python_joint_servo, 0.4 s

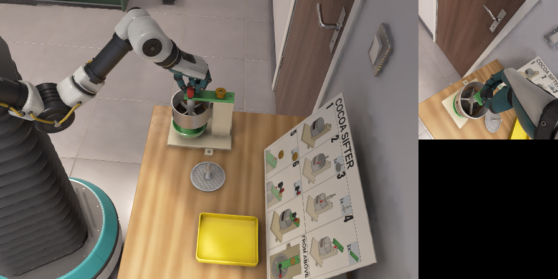R joints 31 -6 101 -10 -94 4, 554 -212 189, 0 0 -100, 99 -12 0, 14, tips 15 33 124, 24 63 125, 6 61 124, -10 40 64, -21 39 57. Torso joints 404. Base. Camera 244 -880 924, 30 53 -79, 90 -44 4
arm.servo_j([0.535, -0.105, 1.763, -0.183, -1.642, 0.073])
arm.gripper.move(0.014)
arm.move_thumb(0.015, 0.033, 0.124)
arm.move_index(0.024, 0.063, 0.125)
arm.move_middle(0.006, 0.061, 0.124)
arm.move_ring(-0.010, 0.040, 0.064)
arm.move_little(-0.021, 0.039, 0.057)
torso.move(0.404)
base.move(0.000, 0.000, 0.000)

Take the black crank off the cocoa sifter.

arm.servo_j([0.563, -0.107, 1.776, -0.185, -1.680, 0.068])
arm.gripper.move(0.000)
arm.move_thumb(0.017, 0.054, 0.116)
arm.move_index(0.021, 0.051, 0.121)
arm.move_middle(0.005, 0.053, 0.121)
arm.move_ring(-0.010, 0.040, 0.059)
arm.move_little(-0.020, 0.040, 0.055)
